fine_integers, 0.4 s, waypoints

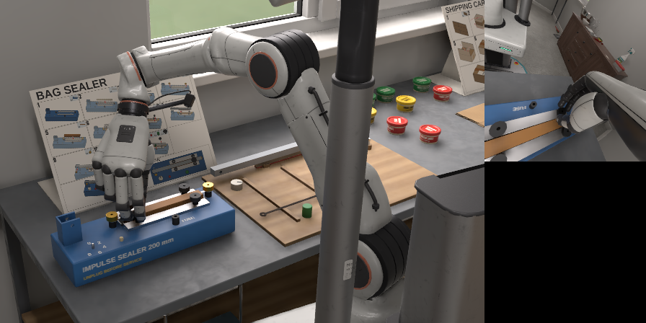R 511 275 104, 1 0 -100, -83 56 -1, 16, tips 21 48 177, 34 85 179, 9 86 178, -14 57 93, -30 55 84. Base. Camera -729 631 887, 80 -39 -47, -43 -90 1
51105,27494,10443,-14762,27645,-28,1601,2134,4830,17688,3397,8538,17868,892,8583,17798,-1383,5683,9341,-3009,5545,8430,0,0,0

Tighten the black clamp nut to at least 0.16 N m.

50936,27437,10379,-8691,30159,-50,0,2232,6216,17204,3196,7569,17574,896,7794,17560,-1374,5711,8608,-2917,5711,7779,13,8,3
